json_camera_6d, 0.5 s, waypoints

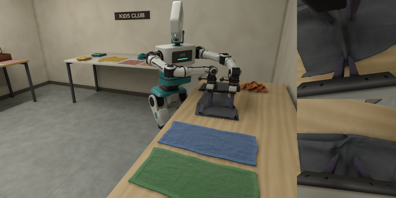R 465 37 1575, 3 93 36, 42 -34 84, 58. L 601 56 1514, 3 93 36, 42 -34 84, 15. Base. Camera 1436, -3 -93 -36
{"right": {"position": [0.465, 0.037, 1.575], "rotation": [-0.908, -0.121, 0.401, 0.418, -0.341, 0.842], "gripper": 0.058}, "left": {"position": [0.601, 0.056, 1.514], "rotation": [-0.907, -0.125, 0.403, 0.421, -0.335, 0.843], "gripper": 0.015}, "base": [0.000, 0.000, 0.000]}

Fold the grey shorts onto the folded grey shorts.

{"right": {"position": [0.465, 0.041, 1.576], "rotation": [-0.906, -0.126, 0.405, 0.423, -0.339, 0.840], "gripper": 0.050}, "left": {"position": [0.601, 0.060, 1.515], "rotation": [-0.907, -0.128, 0.400, 0.419, -0.338, 0.843], "gripper": 0.012}, "base": [0.000, 0.000, 0.000]}
